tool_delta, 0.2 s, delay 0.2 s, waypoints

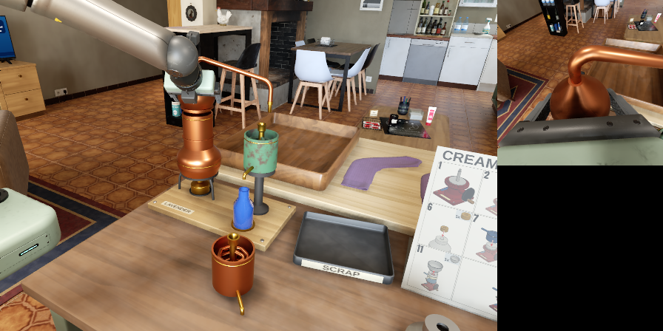R -127 222 866, 3 57 82, 100 0 -4, 100. Base. Camera 499, 1 43 90, 100 -3 0

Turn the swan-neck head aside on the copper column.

R500500501500500500490 B500500500
